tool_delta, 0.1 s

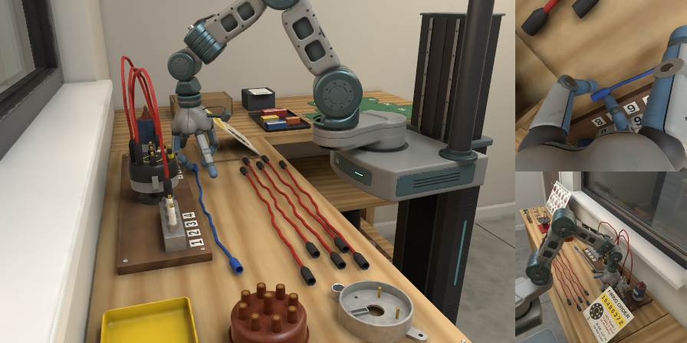R -169 398 1104, 4 100 5, -89 5 -45, 21, tips 0 -20 158, 124 0 138, 0 20 158, -124 0 138. Base. Camera 1283, -1 36 93, 100 2 0

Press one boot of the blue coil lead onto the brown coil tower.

R501493500500500500501t500500500i501500500m500500500 B500500500
